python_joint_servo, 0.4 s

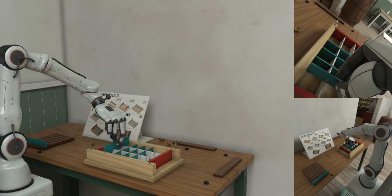R joints 10 1 120 -66 73 86, 494 -218 99, 2 -5 -100, -3 -100 5, 0, tips 20 56 176, 32 75 178, 8 76 177, -15 61 79, -31 59 72. Torso joints 400. Base. Camera -674 -1200 558, 81 56 -16, 56 -83 -2
arm.servo_j([0.169, 0.009, 2.086, -1.157, 1.267, 1.494])
arm.gripper.move(0.000)
arm.move_thumb(0.020, 0.056, 0.176)
arm.move_index(0.032, 0.075, 0.178)
arm.move_middle(0.008, 0.076, 0.177)
arm.move_ring(-0.015, 0.061, 0.079)
arm.move_little(-0.031, 0.059, 0.072)
torso.move(0.400)
base.move(0.000, 0.000, 0.000)

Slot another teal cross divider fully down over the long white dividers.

arm.servo_j([0.169, 0.038, 2.109, -1.164, 1.223, 1.554])
arm.gripper.move(0.001)
arm.move_thumb(0.024, 0.086, 0.163)
arm.move_index(0.029, 0.058, 0.170)
arm.move_middle(0.007, 0.063, 0.170)
